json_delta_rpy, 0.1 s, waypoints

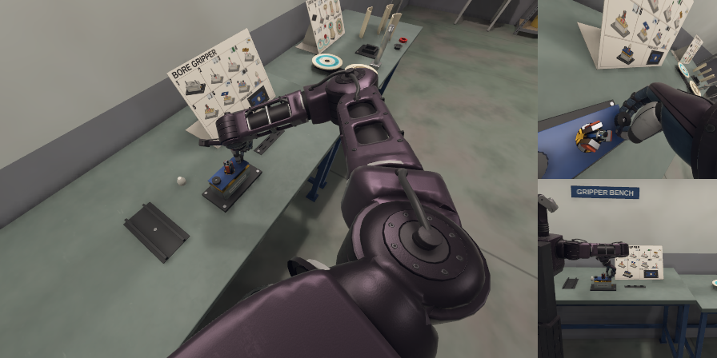R 517 -227 100, -8 8 -99, 77 -63 -11, 19, tips 12 22 104, 21 53 106, 5 54 105, -8 34 51, -18 33 46. Base. Camera 108 -46 617, 45 -33 -83, -60 -80 0

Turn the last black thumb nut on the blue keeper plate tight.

{"arm": {"position": {"x": 0.2, "y": 0.6, "z": 0.5}, "rotation": {"roll": -0.6, "pitch": -0.1, "yaw": -16.5}, "grip": 0.06, "thumb": {"thumb_x": 0.0, "thumb_y": 1.0, "thumb_z": 0.0}, "index": {"index_x": 0.0, "index_y": -1.0, "index_z": 0.0}, "middle": {"middle_x": 0.0, "middle_y": -1.0, "middle_z": 0.0}, "ring": {"ring_x": 0.0, "ring_y": 0.0, "ring_z": 1.0}, "little": {"little_x": 0.0, "little_y": 0.0, "little_z": 1.0}}, "base": {"forward": 0.0, "left": 0.6, "turn_left": 0.0}}
